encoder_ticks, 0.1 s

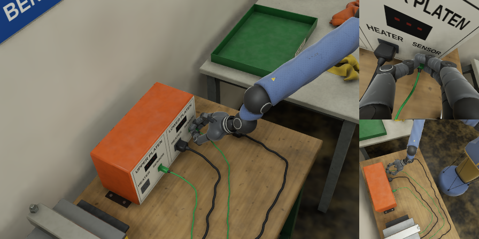R joints 102 43 -119 99 -43 -42 -142, 1004 -322 73, 77 -17 -61, 0 -96 27, 0, tips 0 -9 173, 15 -2 171, -15 20 178. Torso joints 660. Base. Camera 553 582 1200, 34 -60 -72, -91 -41 -9
3207,2536,694,3171,1555,1570,435,0,0,-9,173,15,-2,171,-15,20,178,660,0,0,2048

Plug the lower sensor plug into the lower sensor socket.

3205,2539,692,3171,1568,1566,426,0,0,22,153,15,-14,164,-15,-16,162,660,0,0,2048
